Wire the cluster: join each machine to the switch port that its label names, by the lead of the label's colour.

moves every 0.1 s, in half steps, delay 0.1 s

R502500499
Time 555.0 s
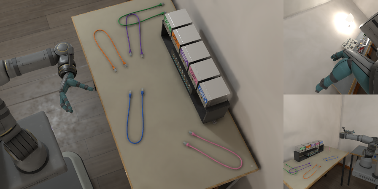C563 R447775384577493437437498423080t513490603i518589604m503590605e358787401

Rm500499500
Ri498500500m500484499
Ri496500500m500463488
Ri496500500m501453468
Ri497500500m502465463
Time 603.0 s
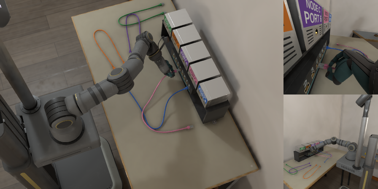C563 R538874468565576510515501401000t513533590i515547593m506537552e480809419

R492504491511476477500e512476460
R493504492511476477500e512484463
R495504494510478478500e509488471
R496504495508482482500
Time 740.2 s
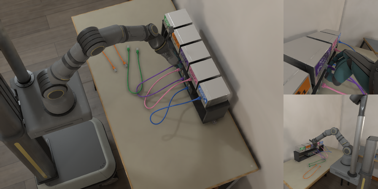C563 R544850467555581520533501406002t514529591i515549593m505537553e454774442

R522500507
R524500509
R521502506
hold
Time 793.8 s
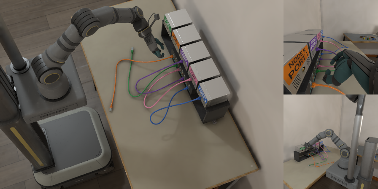C563 R524849482568573495495498400011t514523591i515557592m505537562e445775464

R448406444500544503500
R431430430501556504500
R414464418501566502500
R405494410503572503500
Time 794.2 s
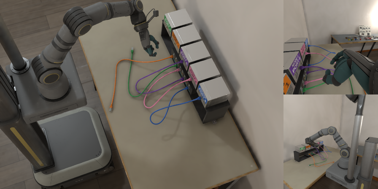C563 R513836470562574476466499406011t514523591i515557592m505537562e439769460

R399512410503572503500
R399524413503572503500
R398536417501574504500
R399544421503576503500
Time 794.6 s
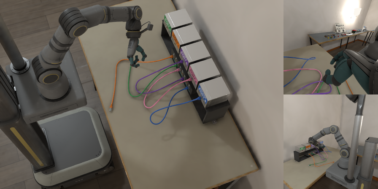C563 R495839454546576454430500429011t514523591i515557592m505537562e437766456

R400548426503578503500
R406558433504578502500
R414574442504578502500
R429596456504574502500
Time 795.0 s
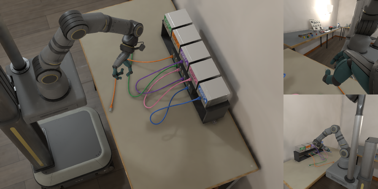C563 R477849442521577440405500468011t514523591i515557592m505537562e438766452

R445612468503568500500
R462614481503558500500e568554483
R474606488503550500500e566556472
R483584493503538500500e555550462
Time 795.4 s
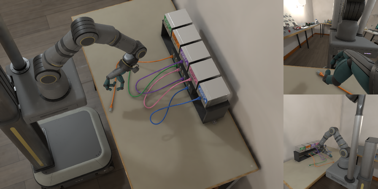C563 R468869438497578437400500505011t514523591i515557592m505537562e449774450

R489562496502526499500e541540464
R495534497502514499500
hold
R500502500
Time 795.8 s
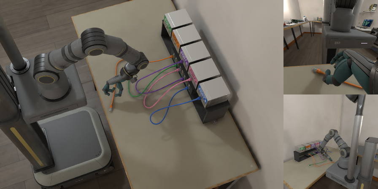C563 R467877437490578439401500517011t514523591i515557592m505537562e455780445

hold
hold
R498512483t500498500i500501500e507506483
R495524467e512514468
R494540454501502502500e520526450
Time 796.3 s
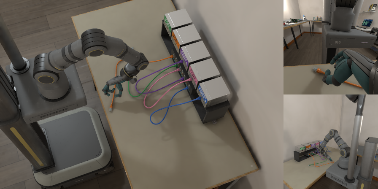C563 R466879435490579439401500517013t514522590i515557592m505537562e456781443

R494548454e520532447
R495544464e520532456
R496536477e515526468
R498520489
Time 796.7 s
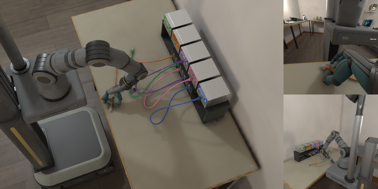C563 R465886428489579439402500518013t514521591i515558592m505537562e459786435

hold
hold
hold
hold
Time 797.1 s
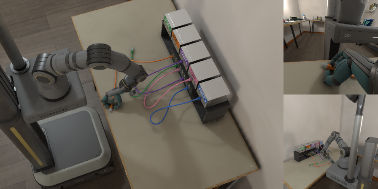C563 R465887428489579439402500517013t514521591i515558592m505537562e460787434

Rt500503500i500497500
Rt500505500i500495500
Ri500495500
Ri500495500
